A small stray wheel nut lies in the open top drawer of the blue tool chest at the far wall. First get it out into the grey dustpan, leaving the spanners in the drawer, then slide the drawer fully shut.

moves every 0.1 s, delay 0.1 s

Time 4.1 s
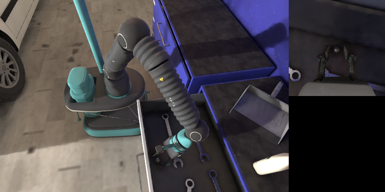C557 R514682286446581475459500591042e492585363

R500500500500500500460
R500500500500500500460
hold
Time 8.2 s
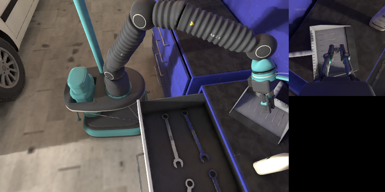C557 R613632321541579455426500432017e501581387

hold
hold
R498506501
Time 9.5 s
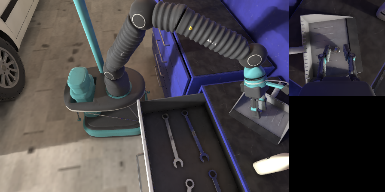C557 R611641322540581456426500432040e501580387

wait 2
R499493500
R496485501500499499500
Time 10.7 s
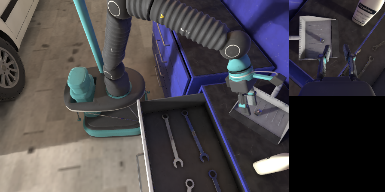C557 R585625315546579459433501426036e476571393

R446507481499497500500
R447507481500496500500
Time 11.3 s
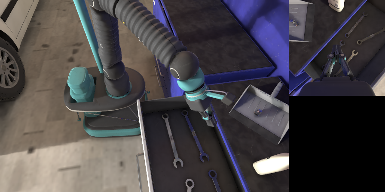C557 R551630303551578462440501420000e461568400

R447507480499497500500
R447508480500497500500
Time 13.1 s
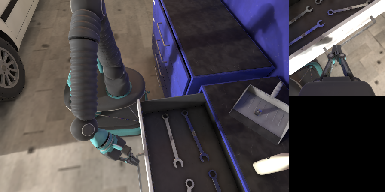C557 R490661280561574472458500409000e455571380

hold
R500500500
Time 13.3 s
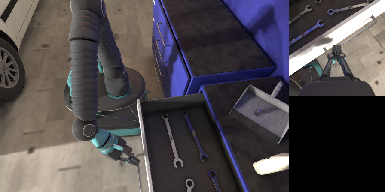C557 R490661280561574472458500409000e455571381

hold
R503500500
R507500501
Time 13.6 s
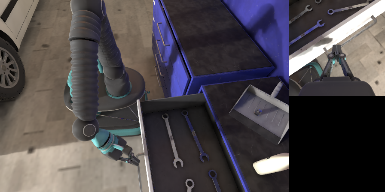C557 R490661280561574472458500409000e455571380

R512500502
R517500503
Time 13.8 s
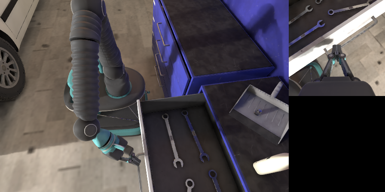C557 R492662280561574472458500409000e456571381

R524500504
R529499504500499500500
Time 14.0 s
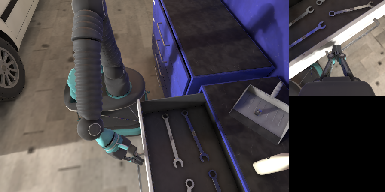C557 R496662280561574472458500409000e457571381

R538499505500498499500
R544500505500496498500
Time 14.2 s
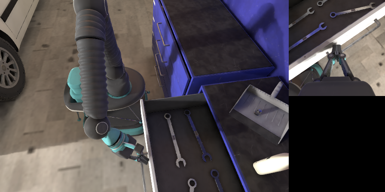C557 R502662281561574472459500409000e459571381

R549500506500495498500
R549500506500495499500
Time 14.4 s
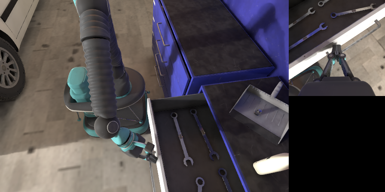C557 R512662282563574474462500408000e461572380

R549500507499495499500
R549500507499495498500
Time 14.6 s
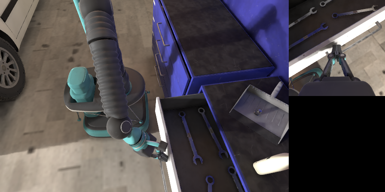C557 R522662284564573476465500406000e464572379

R549500507500494498500
R548500507500494498500
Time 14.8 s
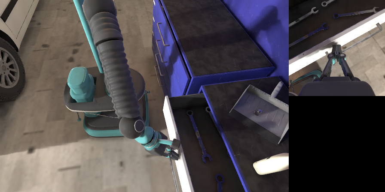C557 R533662285565572478468500405000e467573377

R547500507499495498500
R545500506499496498500
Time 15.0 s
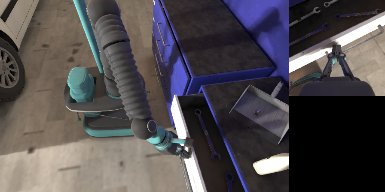C557 R543662286567572481472500404000e470574375

R540499506500497499500
R532499504
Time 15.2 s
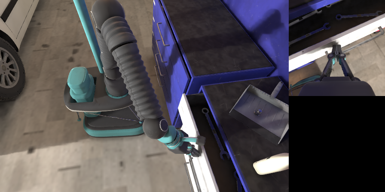C557 R552662288568571482475500403000e474575373

R524499503500499499500
R518500503
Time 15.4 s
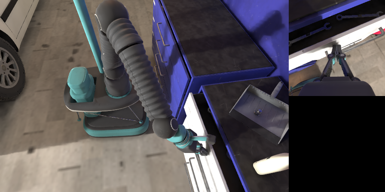C557 R558662288568571483476500403000e476576372

R515500502
R514500502
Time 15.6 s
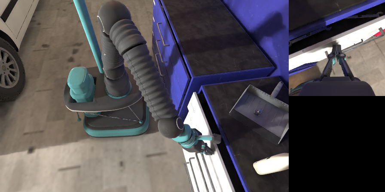C557 R562662289569571483476500403000e477577372

R513500502
R510500502
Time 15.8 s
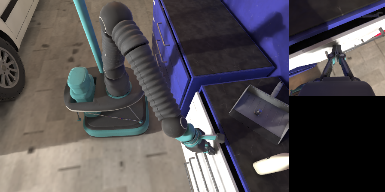C557 R565662289569571483476500403000e479577372

R507500501
hold
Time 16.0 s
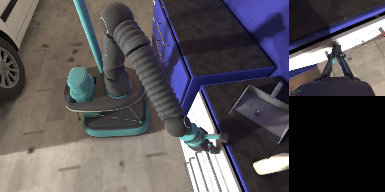C557 R566662290569571483476500403000e479577372

hold
R498498499
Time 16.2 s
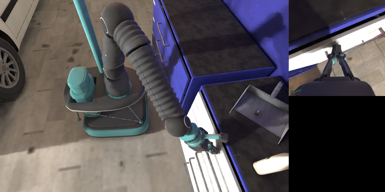C557 R566662290569571483476500403000e479577372

R490496498500500500540
R476490497500500500540
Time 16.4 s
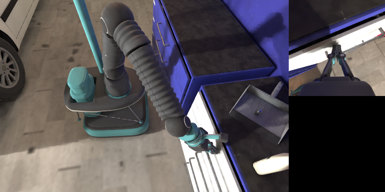C557 R565661289569571483476500403000e478577372

R464484495500500500540
R459474493500500500540
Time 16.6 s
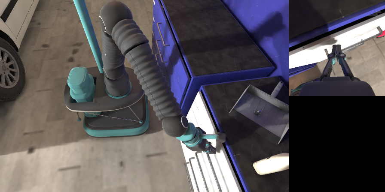C557 R560659289569571483476500403005e474575374

R460468493500500500540
R466467495500500500540
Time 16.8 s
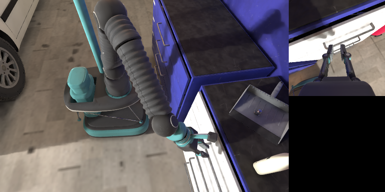C557 R551653287569570483477500403041e470573377

R473472496500500500540
R482480497500500501530
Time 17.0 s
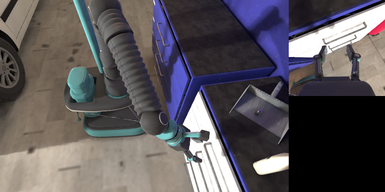C557 R544646287569570483476500403076e467572380

R488488498
R495494499
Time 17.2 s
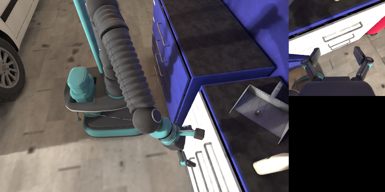C557 R541642286569571483476500403096e466572381

hold
hold
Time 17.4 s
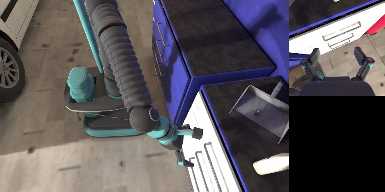C557 R540641286569571483476500403096e466572381

hold
hold
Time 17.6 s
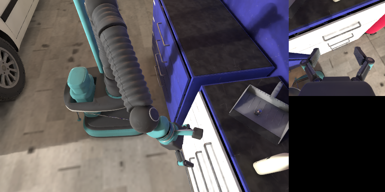C557 R540642286569571483476500403096e466572381

hold
hold
